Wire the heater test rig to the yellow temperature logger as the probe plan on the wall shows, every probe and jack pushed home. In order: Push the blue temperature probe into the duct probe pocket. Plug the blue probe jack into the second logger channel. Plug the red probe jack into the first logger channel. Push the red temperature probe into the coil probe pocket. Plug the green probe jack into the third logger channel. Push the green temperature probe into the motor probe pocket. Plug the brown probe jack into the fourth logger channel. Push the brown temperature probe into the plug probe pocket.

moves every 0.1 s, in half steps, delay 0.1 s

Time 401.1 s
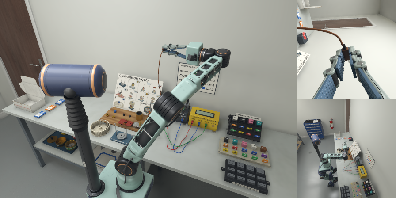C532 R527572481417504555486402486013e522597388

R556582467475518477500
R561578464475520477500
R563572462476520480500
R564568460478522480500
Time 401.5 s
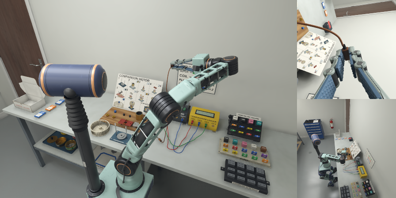C532 R539591474427527563470405506013e518595385

R564568460478522480500
R564570460476520480500
R564572460476518480500
R562574458476518480500
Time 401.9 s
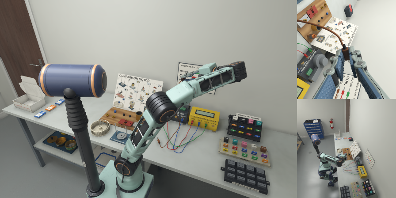C532 R553606465443547568459413527013e515594383

R560574457476516480500
R563574462476512480500e506504493
R566578467476510480500
R568580476476508480500
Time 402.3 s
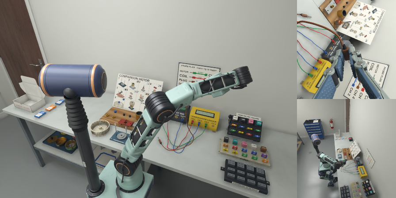C532 R567623457460566563451426546013e515594382

R567582486475504477500
R571582495475500475500
R571582504477498476500
R572582510480494474500
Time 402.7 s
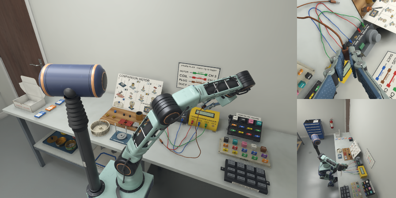C532 R583641453474582551442444559013e521597384

R570582516480490472500
R565584527481488470500
R559588535483484471500
R550590548486482472500e532522529
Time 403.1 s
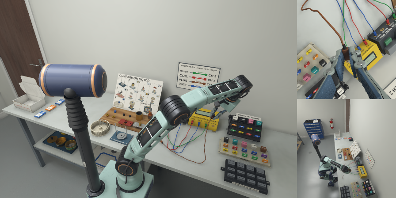C532 R598659456488592536429466561013e530601389

R542590556488480474500e531524531
R533586564487478476500e530524538
R526584570489478479500
R522582569492480483500
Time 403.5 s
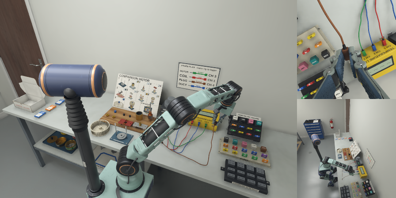C532 R608679467501597525415487552013e537607397

R520578567495484486500
R519572563496488491500
R519564556498490493500
R516558550499494496500
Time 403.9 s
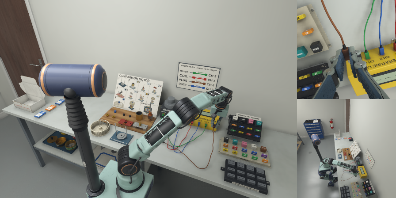C532 R613696481507598520409498541013e545615408

R514552543500496498500
R514546536
R511540530
R509534523
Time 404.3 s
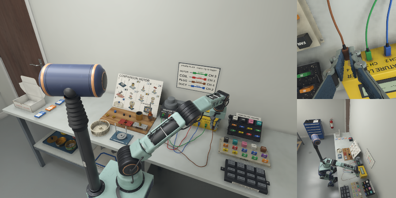C532 R616708491508598520407500537013e550624416

R506526516
R504514507
hold
hold
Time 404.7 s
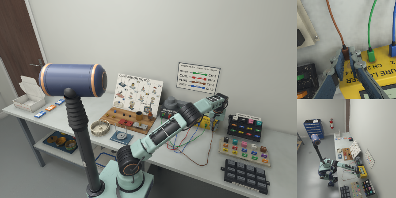C532 R618713495508598520407500537013e552629419

hold
hold
R499500504
R500500508
R501500511
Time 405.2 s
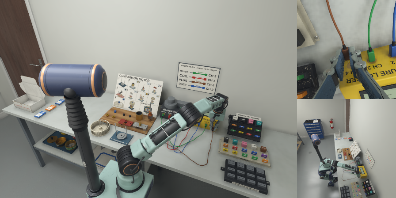C532 R618713495508598520407500537013e552629419

R504500509
R504500509
R503500511
R505500512
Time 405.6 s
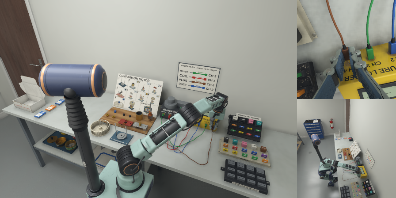C532 R618713497508598520407500537013e552631421

R505498512
R505498514
R505498514
R506498516
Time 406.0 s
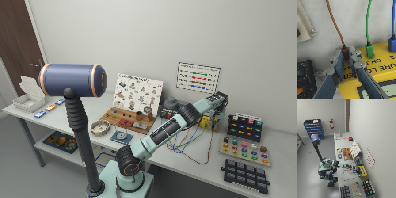C532 R619713498508598519407500537013e553633423

R508498518
R509500523
R510500525
R509500523
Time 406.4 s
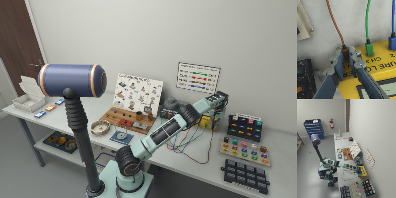C532 R620713500507598519407500537013e553635426

R510500527
R501504502500500500500
R501502502502500499500
hold
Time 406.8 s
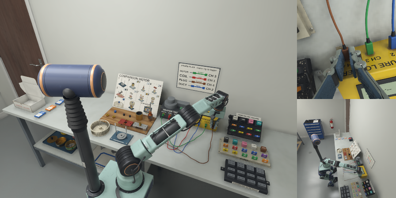C532 R620713500507598518407500537013e553636426

hold
hold
hold
R498498501504500499500
R497498497
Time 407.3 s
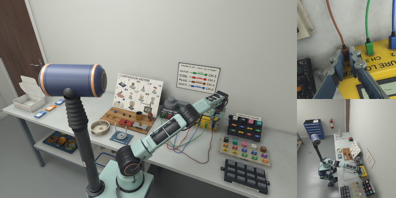C532 R620713500507598518407500537013e553635426

hold
hold
R500498500500500500500
hold
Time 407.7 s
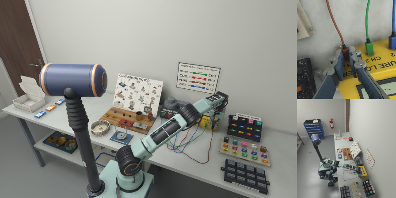C532 R620713500508598520407500537013e553633424

hold
hold
R498498500500500500516
hold
hold
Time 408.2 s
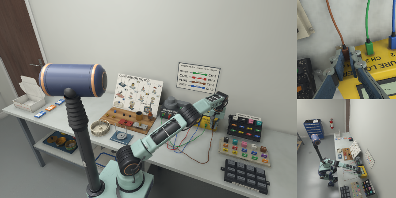C532 R620713500508598520407500537016e553634424

hold
R500500498
R492480492500498500500
R479456484
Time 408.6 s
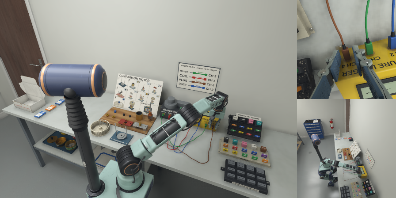C532 R620713500508598520407500537029e553633424

R450450477500490500500
R422464472500480500500
R404482470500470500500
R400494471500464500500
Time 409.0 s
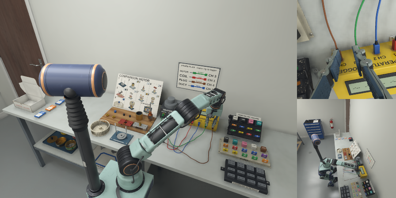C532 R612705496507598521405500532029e547621416

R400498473500462502500
R400500473500458502500
R400500473500454502500e471468458
R399500475500454502500e473472460
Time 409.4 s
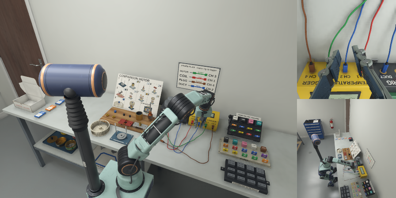C532 R590704489502597522400501505029e537608406

R399500475500454502500
R401498475500452502500
R400498473500452502500
R399500475500454502500
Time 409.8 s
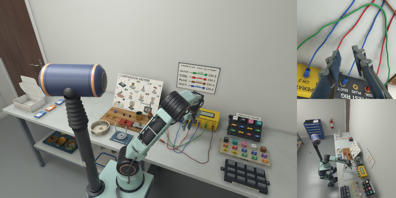C532 R565704483494598521406501466029e529601397

R399502475500458502500
R399506475500460502500
R409516477500466502500
R422530480498472501500e494496492
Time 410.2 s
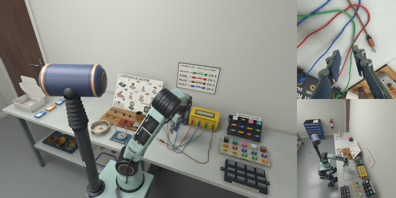C532 R543705477487598518422501437029e520596393

R440536485497478503500e507504498
R457536489500486502500e510506502
R477524494500492502500e508504502
R492508498e506502501
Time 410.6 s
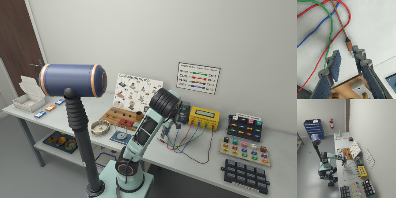C532 R529712473484598514434500425029e519595392

hold
hold
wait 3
R502500500
hold
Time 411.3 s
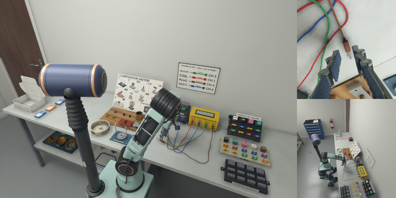C532 R528713473483598514435500424029e520596393

hold
R496520501
R491538504502498499500
R493542504
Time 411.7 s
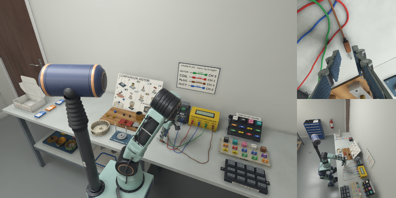C532 R528714473483598514435499424029e521596393

R498536501
R500530500
R500520500
R498510500
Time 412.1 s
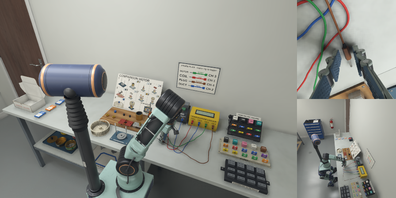C532 R527723473483598515435501424029e525599396

hold
hold
R500508500500500500490
R500508500500500500490
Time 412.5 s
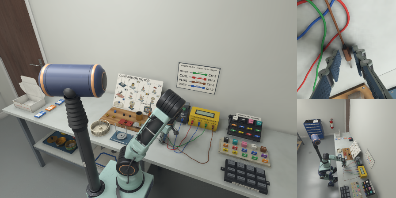C532 R527723473484598514435500424029e526599397

R500508500500500500490
R500508500502500500475
hold
hold
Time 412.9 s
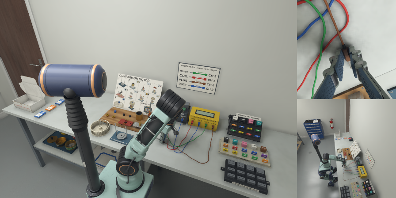C532 R527723473483598514436500424014e526599397

hold
hold
R503494503500502500500
R504472507
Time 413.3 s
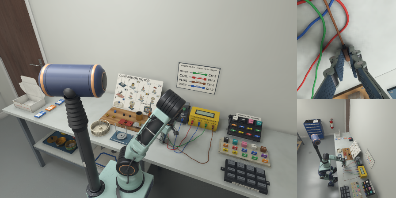C532 R527723473483597515435500424013e526599397

R509444515500514500500
R516424525500532500500
R525428539500548500500
R534450554500556500500
